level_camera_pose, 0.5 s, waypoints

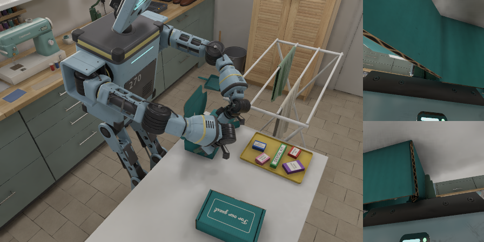R 40 971 912, -58 75 30, -46 0 -89, 8. L 129 979 1102, -57 77 29, -46 0 -89, 2. Base. Camera 998, -2 66 76, 100 4 0
R510743478442575530454500411008 L532745525443577529454500411002 B500500500

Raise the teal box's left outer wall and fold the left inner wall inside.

R509747479440574532453500412018 L532745525444578529454500411000
